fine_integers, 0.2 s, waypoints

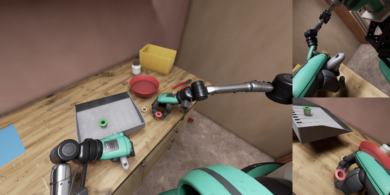R 451 146 37, -10 23 -97, 72 68 9, 21, tips 16 28 124, 24 64 125, 6 64 125, -9 40 59, -21 40 53. L 281 316 48, 11 -29 -95, -10 95 -30, 0, tips 14 -43 119, 21 -42 64, 5 -40 64, -9 -32 64, -18 -30 61. Camera 91 331 539, 68 -22 -70, -24 -97 6
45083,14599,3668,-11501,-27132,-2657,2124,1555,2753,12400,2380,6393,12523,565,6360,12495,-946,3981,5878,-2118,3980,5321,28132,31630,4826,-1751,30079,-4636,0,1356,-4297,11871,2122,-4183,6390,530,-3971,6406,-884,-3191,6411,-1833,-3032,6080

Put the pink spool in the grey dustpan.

45063,14838,8776,-11386,-27317,-2843,678,1674,4319,11917,2257,5653,12275,552,5518,12190,-1000,4038,5715,-2083,3991,5274,28117,31632,4941,-1709,29970,-4552,0,1417,-4558,11782,2146,-4264,6212,473,-4011,6153,-954,-3163,6410,-1596,-3170,5674
